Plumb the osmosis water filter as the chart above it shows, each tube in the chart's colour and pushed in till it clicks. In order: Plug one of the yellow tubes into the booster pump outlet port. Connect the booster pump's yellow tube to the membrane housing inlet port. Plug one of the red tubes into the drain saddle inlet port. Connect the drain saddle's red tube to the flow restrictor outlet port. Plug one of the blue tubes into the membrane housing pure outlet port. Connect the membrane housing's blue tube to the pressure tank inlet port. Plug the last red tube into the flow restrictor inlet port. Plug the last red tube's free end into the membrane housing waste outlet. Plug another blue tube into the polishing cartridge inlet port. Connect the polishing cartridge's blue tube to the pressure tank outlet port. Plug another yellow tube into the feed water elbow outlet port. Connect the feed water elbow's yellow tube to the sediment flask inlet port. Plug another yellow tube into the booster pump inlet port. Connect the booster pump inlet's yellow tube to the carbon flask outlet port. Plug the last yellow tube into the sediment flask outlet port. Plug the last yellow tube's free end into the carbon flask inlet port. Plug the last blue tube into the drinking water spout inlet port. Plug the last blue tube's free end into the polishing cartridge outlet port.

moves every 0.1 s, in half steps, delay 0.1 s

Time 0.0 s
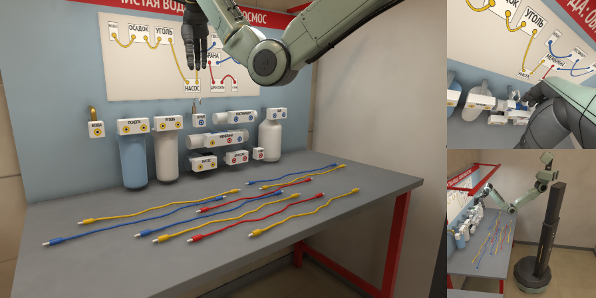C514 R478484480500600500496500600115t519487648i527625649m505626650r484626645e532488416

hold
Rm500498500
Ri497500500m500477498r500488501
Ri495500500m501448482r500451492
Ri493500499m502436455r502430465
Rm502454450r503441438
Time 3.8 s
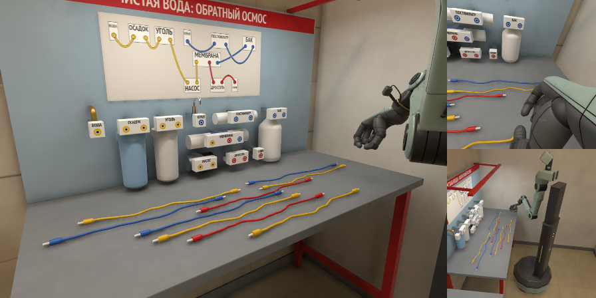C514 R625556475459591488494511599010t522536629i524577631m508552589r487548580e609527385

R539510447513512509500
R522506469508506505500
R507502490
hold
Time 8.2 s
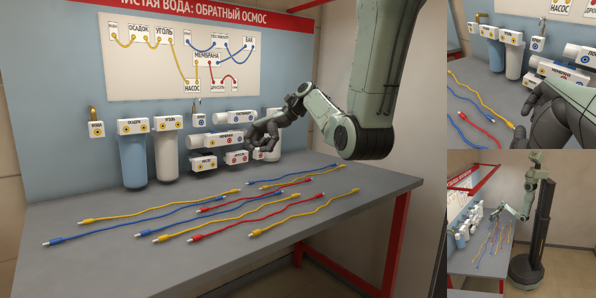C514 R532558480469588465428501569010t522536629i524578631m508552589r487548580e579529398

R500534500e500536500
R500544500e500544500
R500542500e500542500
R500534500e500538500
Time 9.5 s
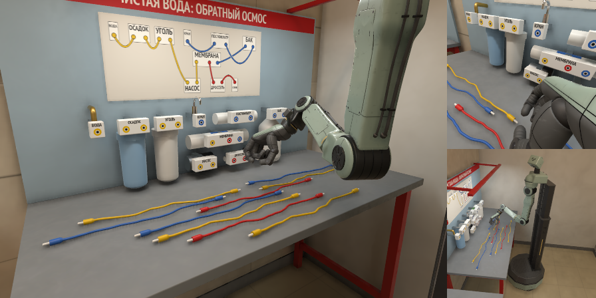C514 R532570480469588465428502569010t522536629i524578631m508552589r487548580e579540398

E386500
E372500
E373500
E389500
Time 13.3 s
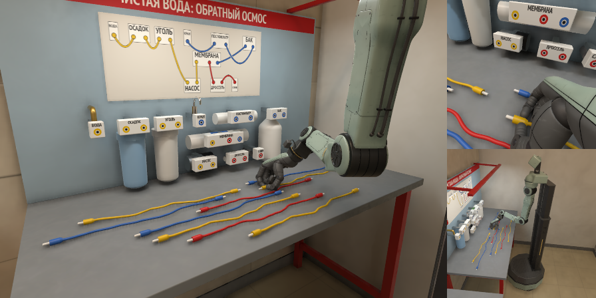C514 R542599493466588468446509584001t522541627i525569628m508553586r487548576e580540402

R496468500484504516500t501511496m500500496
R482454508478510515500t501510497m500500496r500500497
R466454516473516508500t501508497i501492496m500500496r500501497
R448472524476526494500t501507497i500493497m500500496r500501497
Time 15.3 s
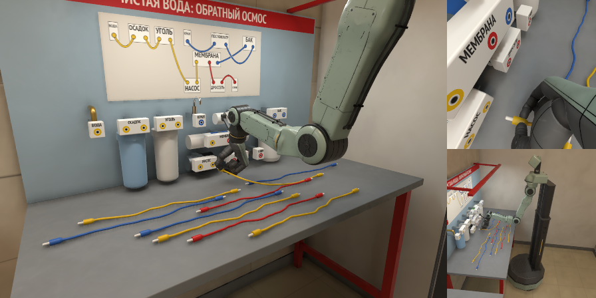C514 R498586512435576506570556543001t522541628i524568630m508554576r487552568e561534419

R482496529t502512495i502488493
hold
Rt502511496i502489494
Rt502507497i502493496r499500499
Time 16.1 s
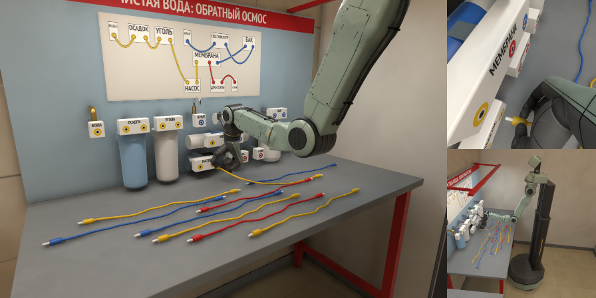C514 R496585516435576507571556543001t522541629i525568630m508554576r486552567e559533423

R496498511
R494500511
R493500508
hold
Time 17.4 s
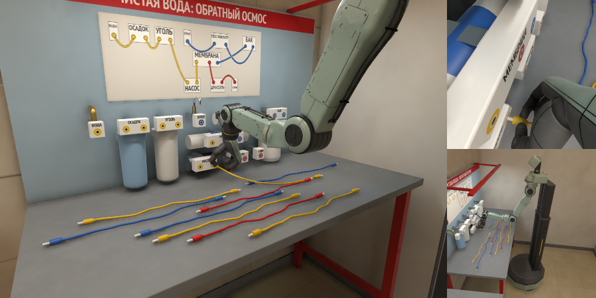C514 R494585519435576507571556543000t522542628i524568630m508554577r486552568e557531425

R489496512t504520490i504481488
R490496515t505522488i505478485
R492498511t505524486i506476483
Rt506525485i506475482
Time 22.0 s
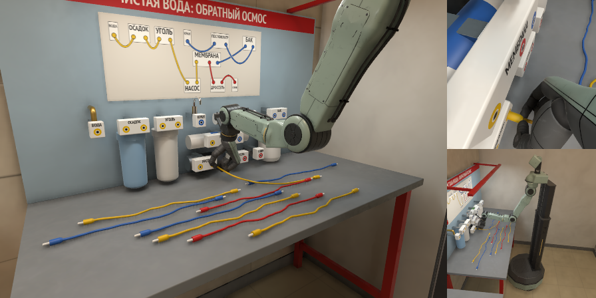C514 R493586518435576507571556542000t521546627i525566629m508553577r487551568e556531425

hold
R495496504
Rt505523486i505476485m500501499r500501499
hold
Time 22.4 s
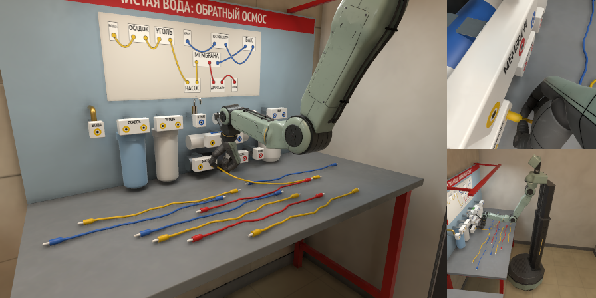C514 R493586518435576507571557542000t521546627i525566629m508553577r487551568e557531425

R497498501t503516491i503484490m500500502r500499502
R501500498t502501498i501499497m500499507r500499506
Rt501490503i498510501m500499512r500496509
R504496497t501489503i498512501m500498509r500497508
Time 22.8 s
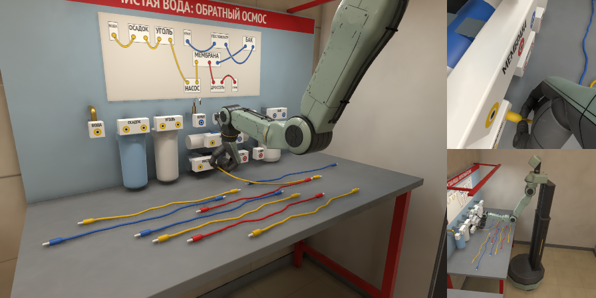C514 R493586518435576507571557543000t522546627i526566629m508553579r487550570e557532425

R522482489t500489503i497511502m500500506r500499506
R544468483501496498500t500496500i499504501
R562470491507484495500t500500499r500501502
R572478505512472491500i500499500r500500501
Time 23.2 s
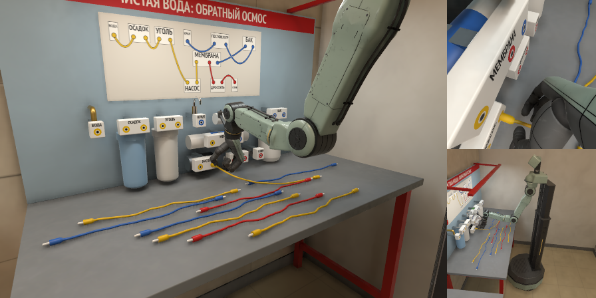C514 R498583515436576506571556544012t522534630i523579631m508553589r487548579e560533422

R580492516518460485500
R585500524523452478500
R591504522524450472500
R594502519525452470500
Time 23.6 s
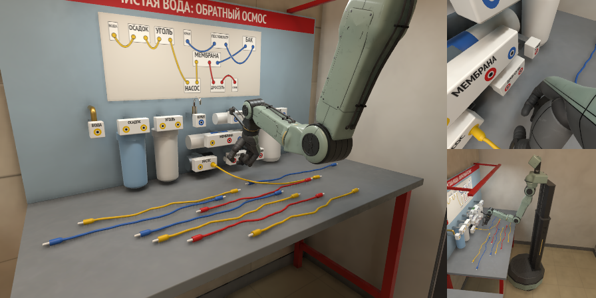C514 R516580518444583499560541569011t522535629i523578631m508553589r487548580e567536417

R598502517524454468500
R603500515525454463500
R605500512522454460500
R608500507521456457500
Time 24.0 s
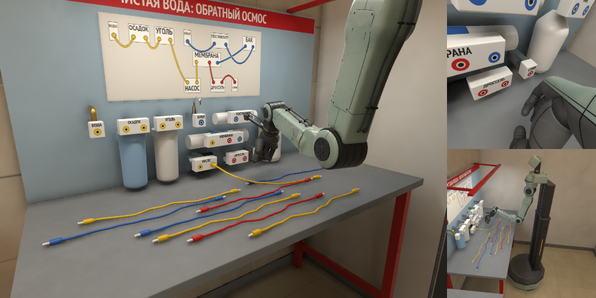C514 R539581522467594499536514592011t522535629i523578631m508553589r487548580e574538411

R607496504520458454500
R607496499518460451500
R608492498516464450500
R610490494514466449500
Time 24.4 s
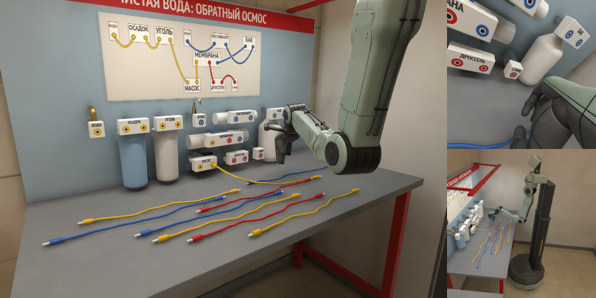C514 R568580523504599509500491600011t522535629i523578631m508553589r487548580e579540402

R604488493513468448500
R596490491509472450500
R584502489506478455500
R572514489504482459500
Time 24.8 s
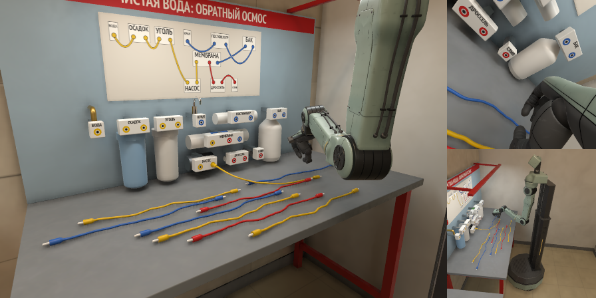C514 R589578522533592521476487596011t522535629i523578631m508553589r487548580e580540397

R548532492503486470500
R523546496501494485500
R508536498501498494500
R501514498
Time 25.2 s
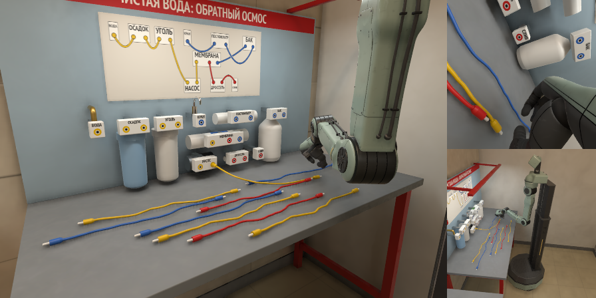C514 R601584521550582527464491593011t522535629i523578631m508553589r487548580e580540393

hold
hold
R498528499500502500500
R496558498501502498500i500498500
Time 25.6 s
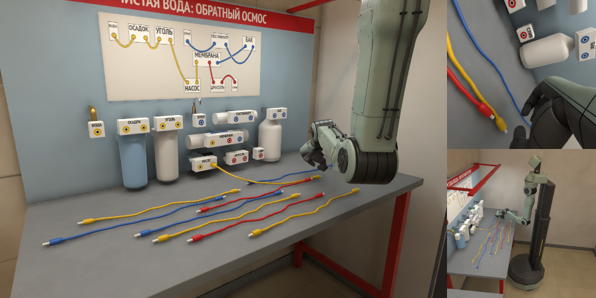C514 R602585521551582528463491592011t522535629i523578631m508553589r487548580e580540393

R496560498502502496500t500504500i501494500
R498546499
R499524497i501494500
R501508498t500502500i500494500
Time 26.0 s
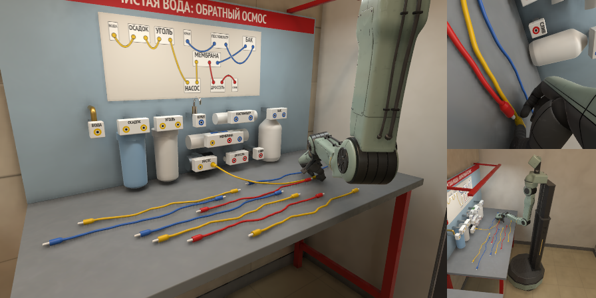C514 R601597521552581528464491593006t522538629i524573631m508553589r487548580e580540393

hold
Rt501497500i500499499
Rt501502498i501496497m500500499r500500499
Rt502507496i502491495m500500496r500500496
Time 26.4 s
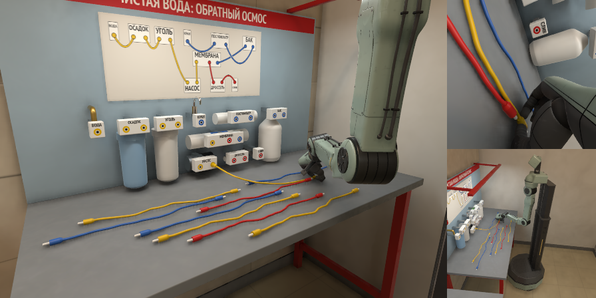C514 R601597521552580528464491593003t521539628i524570631m508553589r487548580e580540393

R500504496498500499500t502511495i502488494
R500490496500500491500m500500496r500500496
R497474496504498484500t502512495i503488494m500500496r500500497
R482452499505494482500t501511496i502489495m500500496r500500497
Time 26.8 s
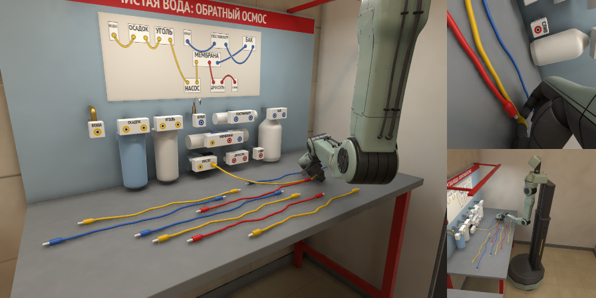C514 R601596520556578529464492593002t522540628i524569630m508553584r487548575e580540391

R466444500501488485500t501507498i501493497m500500496r500500497
R451462503496478500500t501505498i500495497m500500496r500501497
R438488505488472514500t501506497i501493496r500501497
R423496508484466521500t501508496i501491495m500500497r500501497
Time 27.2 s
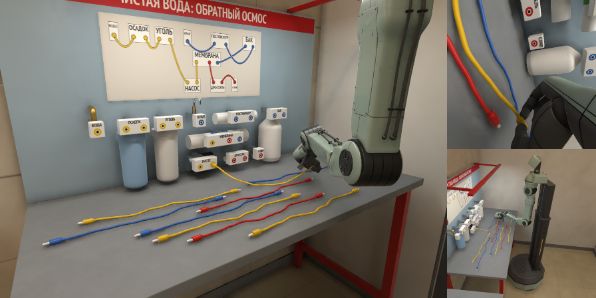C514 R594587521557574534454494589002t522540628i525569631m508553580r487549572e580540390

R401494510481456522500t502510496i502490495m500501497r500501497
R386490509482448520500t502512495i502489494r500501498
R375486503484444516500t502513494i502488493r500502499
R371480498487440516500
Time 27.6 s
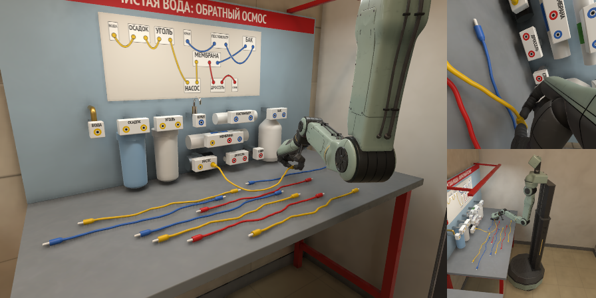C514 R573586522535585539429497571002t522540628i525568631m508554576r487550568e579540396

R371472491491436516500t502514494i503487493
R374466484495436518500
R376460476498436517500
R381452472500434516500
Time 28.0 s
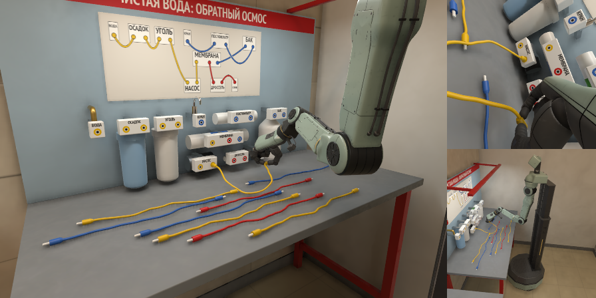C514 R543581520507590543405492532001t522541628i526568631m508554576r487552568e578539406

R388448467502434517500
R395448463507436517500
R407448465508440518500
R419452474507448517500
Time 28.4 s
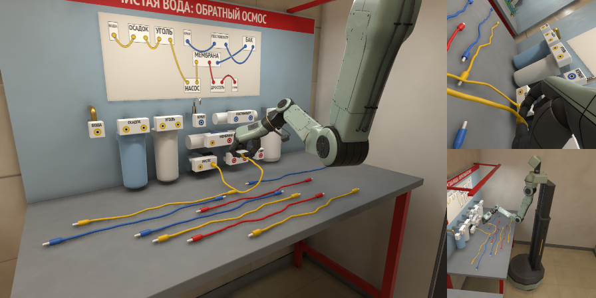C514 R517570513477588542403482483001t521541628i527568631m508554576r487552568e575537416

R424460502506460515500
R431470526505470512500
R446482541502484505500
R464492542499494502500
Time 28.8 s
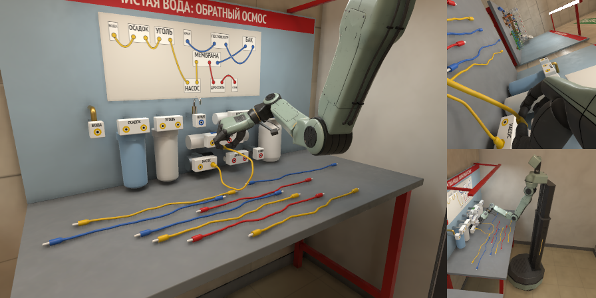C514 R499561512456582536416475453001t521541628i527568631m508554576r487552568e570532428

R481496522
Rt504512495i500486492
hold
Rt504508497i499490495r500500499
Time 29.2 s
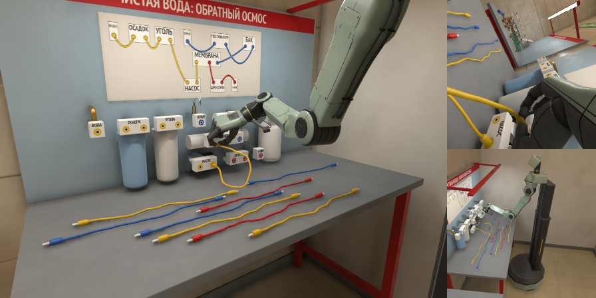C514 R494560518454582534417474451001t521541628i526568632m508554576r487552568e567529435

Rt504505498i500493496
Ri500493496
hold
R500500500
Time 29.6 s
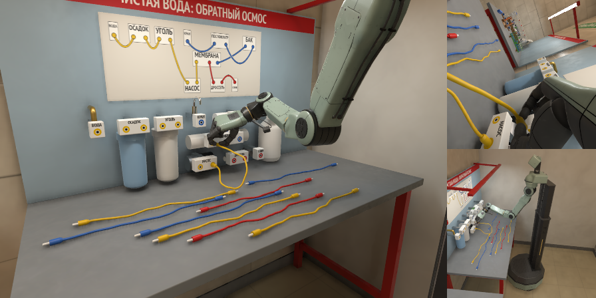C514 R494560518454582534417474451002t523540629i525568631m508554576r487552567e567529435

hold
hold
hold
hold
hold
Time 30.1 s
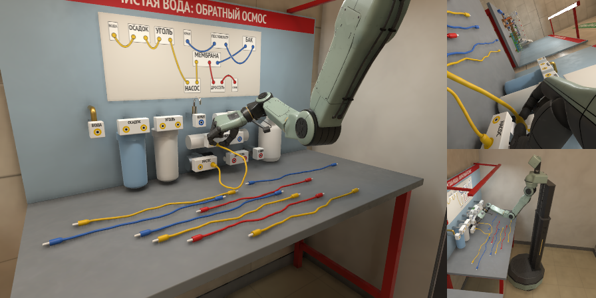C514 R494560518454582534417474451002t524540629i524568631m508554576r487552567e567529435

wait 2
R497500505
R495500509
R493500510
R493500508t500507497
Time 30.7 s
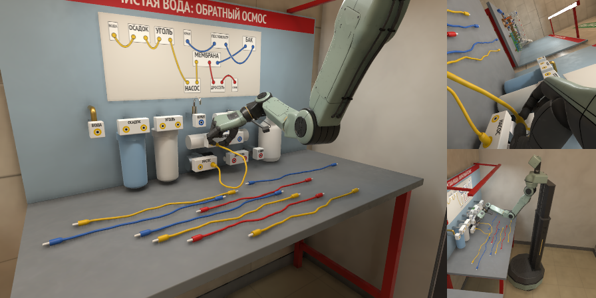C514 R494560519454582534417474451002t524540629i524568631m508554576r487552567e567528436

R497500505
hold
hold
hold
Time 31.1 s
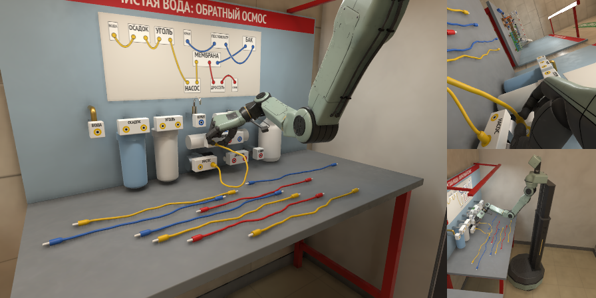C514 R493560520454582534417474451002t523540629i524568631m508554576r487552567e566528438

hold
R499498502t501510495i502490495m500500501r500500501
Rt501513493i502488493
R501498503t502515493i503486492
R500498504t502517491i504484490
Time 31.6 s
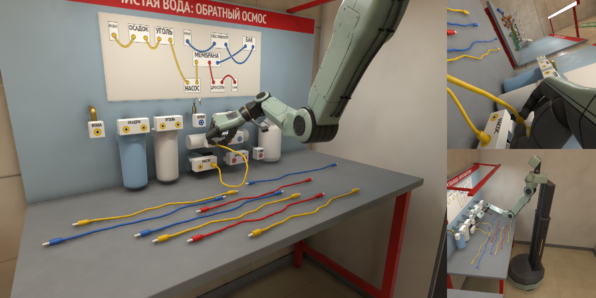C514 R493560520454582534417474451002t523540629i524568631m508554576r487552568e566527438

R499498506t502520489i504481488m500500499
R496498507t503522487i505479486
R496500507t503525485i506477484
R497498510t503527484i506475482
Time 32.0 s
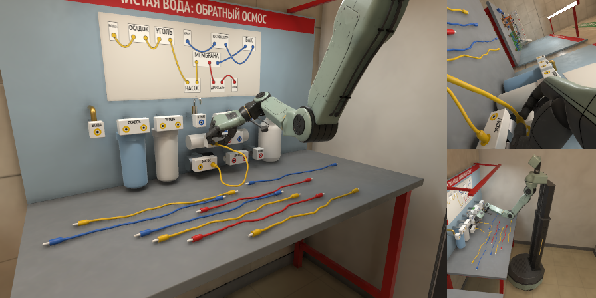C514 R493560521454582534417474451002t523540629i524568631m508554576r487552568e566527438

R496498511
R495498513
R496498511
R496498511
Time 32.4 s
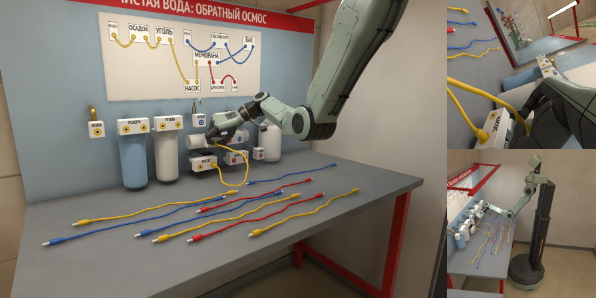C514 R492560522454582534417474450002t524540629i524568632m508554575r487552568e565526440

hold
hold
R500498504t501521488i505480487
R501500498t500507496i501492496
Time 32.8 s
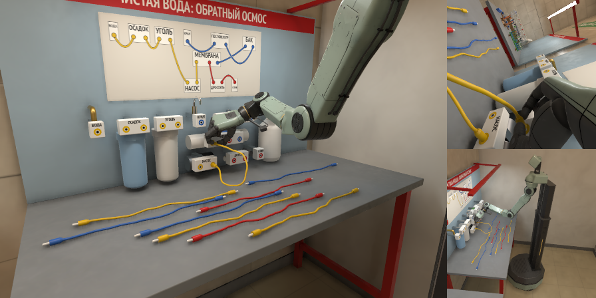C514 R492560522454582534417474450002t525540629i524568632m508554575r487552568e565526440

R501500498t500499500i501500500
Ri500501500
R505498496498500499500t500499500
R506500489495498497500t500499500i499501500
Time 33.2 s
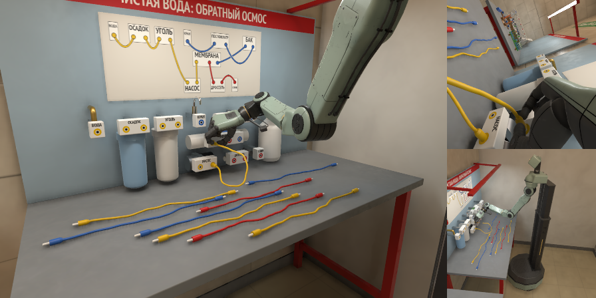C514 R492560522454582534417474451004t524539629i524569632m508554575r487552568e566527439

R507506488491498495500t500497500i499503500
R506510489491498495500t500495499i500507499m500499504r500499503
R504508493t499496499i500505499m500499507r500499506
Rt499500500i500503499m500501508r500499506
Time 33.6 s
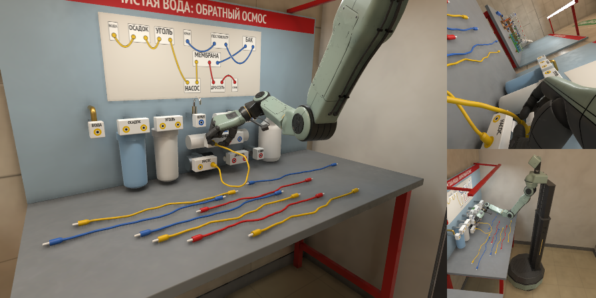C514 R493561519456585529417474451008t524536629i524573632m508554576r487551568e566526440

R501502498499500497500t499502501m499500507r500499506
Rt499503500m499500506r500498505
R500500500500500500500m500499505r500498505
Rm500500502
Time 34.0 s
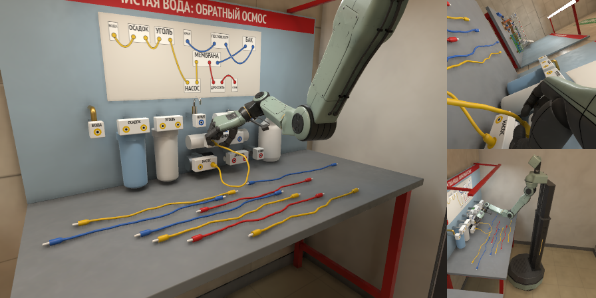C514 R494561519457586528417474451009t523536629i524576631m508553586r487549577e565526440

Rm500500502
Ri500498500
Rt499504500i500495500
hold
Rt500503500i501495500
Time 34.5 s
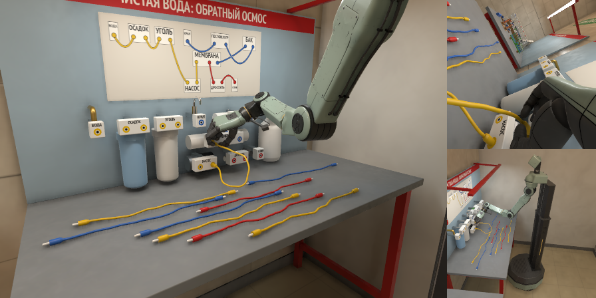C514 R494561519457586528417474451004t522539629i524573631m508553589r487548580e566526440

Rt501498500i501495500
R498500499t500497500i500495500
Ri500495500
Ri501495500
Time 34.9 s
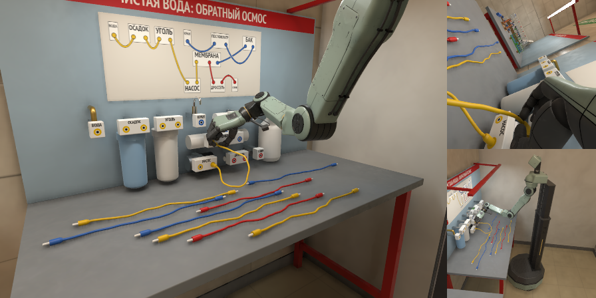C514 R494561519457586528417474451003t522538629i525567631m508553589r487548580e566526440

Rt501508497i501494496m500500499r500500499
Rt502518492i503487491m500500496r500500497
Rt502520491i503485490r500500496
R499500502t502517493i503487492m500500496
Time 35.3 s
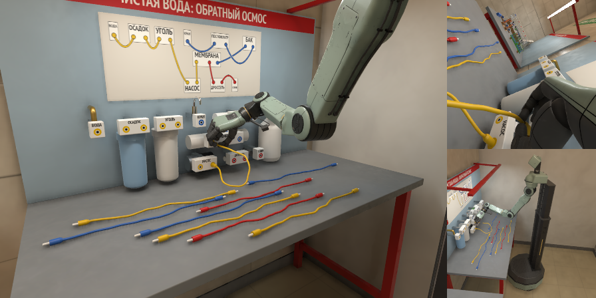C514 R494562519457586528417474451000t522541628i525564630m508553586r487548577e566526440

Rt502517492i503485491m500500496r500500497
R493498508t503520490i504483489m500500496r500500497
R490498515t503523488i504480487m500500496r500500497
R489496521t504525486i505478484m500500496r500501497
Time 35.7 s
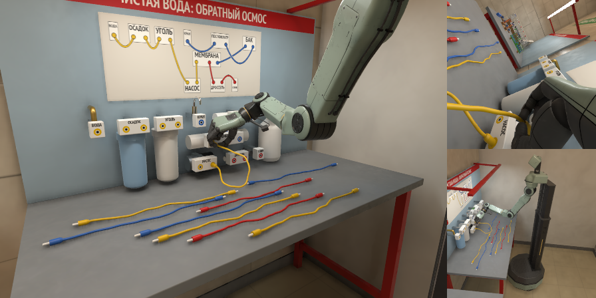C514 R494562519457586528417474451000t522542628i525563630m508553582r487548573e565526440

R486494526t504527485i505477483r500501497
R485494528m500500497r500501497
R484494530m500501497r500501497
R487496527
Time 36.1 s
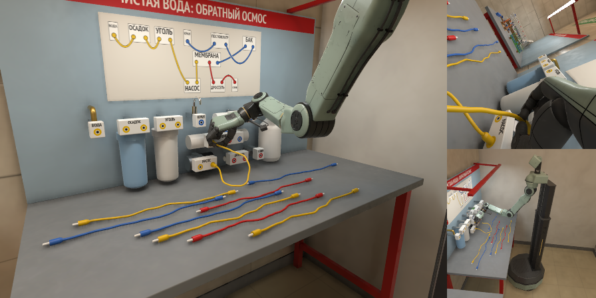C514 R493562520457586528417474451000t523543627i526563629m508553578r487550570e565525442

R488494526
R494496515r500502499
R498498504
R499498502
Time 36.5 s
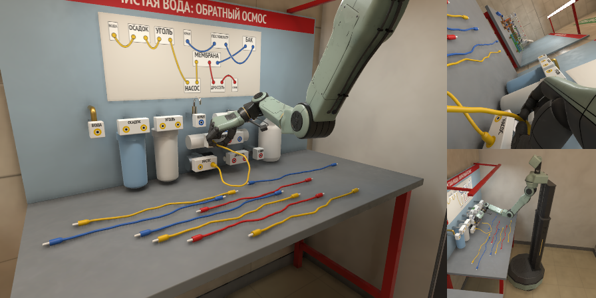C514 R493562520457586529417474451000t523543627i526563630m508554576r487551568e565525441

hold
hold
R499498502t503523487i504480486m500500501r500499501
R500500500t502512494i502492494m500499505r500498505
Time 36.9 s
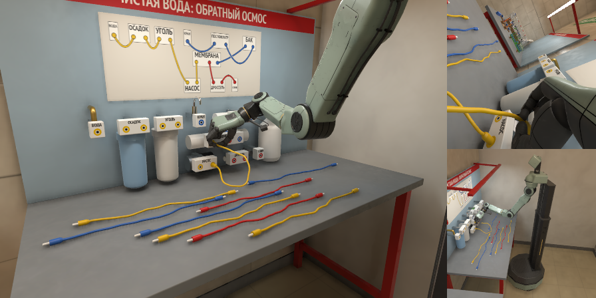C514 R493562520457586528417474451000t522543628i526563630m508554576r487552567e565526441

R501500498t500498500i499508499m500499510r500499506
R502496496t500493501i498514501m500501509r500497509
R513482484t500491501i497514500m500500507r500498508
R532466474500502500500i498508501m500499505
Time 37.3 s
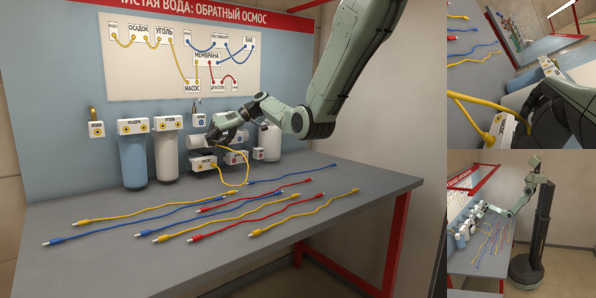C514 R493561519457586528417474451005t522539628i525574630m508554586r487549576e565526440

R554470480497512496500t500498500i499502500m500499503
R571486491494526494500
R587508507491542491500i500499500
R599526520491552488500i500499500
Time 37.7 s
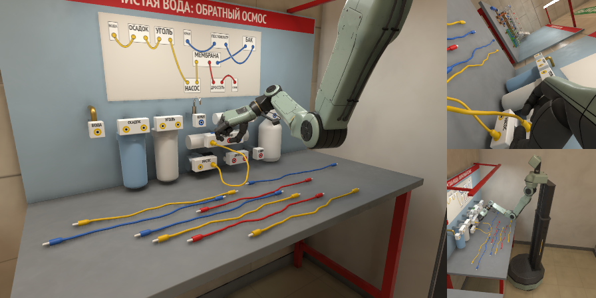C514 R507556516464588532410476464011t522535628i523578630m508552590r487548580e570530433

R600536521491556488500
R602540517493558487500
R605540512496560486500
R607538508498560487500
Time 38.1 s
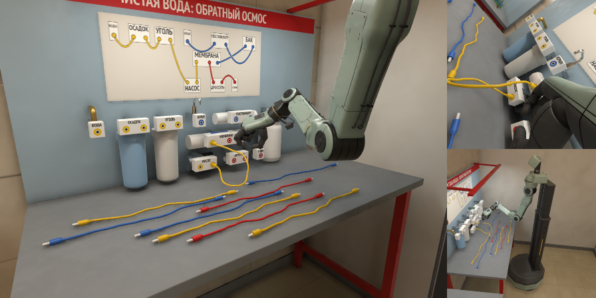C514 R531565520487592537402483508011t522535628i523578630m508553590r487548580e576536421

R610536503502560488500
R613534498505560487500
R615530490508558486500
R616526484511556483500
